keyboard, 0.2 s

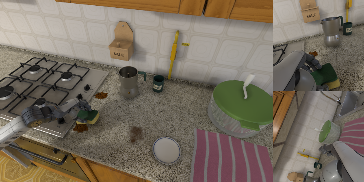R 129 384 61, -34 -17 92, 90 22 37, 96, tips 15 -12 123, 21 106 124, 4 106 125, -13 107 122, -28 104 102. L -238 591 439, 49 87 8, -20 21 -96, 44, tips 17 -16 125, 21 -74 126, 4 -76 126, -13 -72 122, -28 -72 109. Camera 649, -1 71 71, 100 1 0

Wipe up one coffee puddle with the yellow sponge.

L> a1 f1 w2 q1 x15
